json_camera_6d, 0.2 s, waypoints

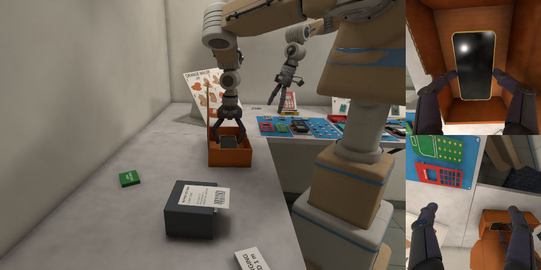R 319 -129 1011, -26 90 34, 2 36 -93, 126, tips 0 -74 146, 0 74 147. L 103 22 895, 2 93 37, -100 0 6, 63, tips 0 43 146, 0 -37 146. Base. Camera 412, -1 -93 -38
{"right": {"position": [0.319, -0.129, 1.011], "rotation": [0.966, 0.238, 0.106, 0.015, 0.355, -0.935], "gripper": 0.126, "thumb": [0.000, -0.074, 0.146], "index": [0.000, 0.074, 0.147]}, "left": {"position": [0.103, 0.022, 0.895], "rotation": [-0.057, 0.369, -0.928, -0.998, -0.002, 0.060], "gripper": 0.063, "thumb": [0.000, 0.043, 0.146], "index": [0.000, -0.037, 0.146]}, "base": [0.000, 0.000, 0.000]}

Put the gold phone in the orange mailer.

{"right": {"position": [0.318, -0.129, 1.011], "rotation": [0.966, 0.237, 0.104, 0.014, 0.356, -0.934], "gripper": 0.126, "thumb": [0.000, -0.074, 0.146], "index": [0.000, 0.073, 0.147]}, "left": {"position": [0.102, 0.046, 0.903], "rotation": [-0.041, 0.377, -0.925, -0.999, -0.002, 0.043], "gripper": 0.049, "thumb": [0.000, 0.033, 0.145], "index": [0.000, -0.022, 0.144]}, "base": [0.000, 0.000, 0.000]}
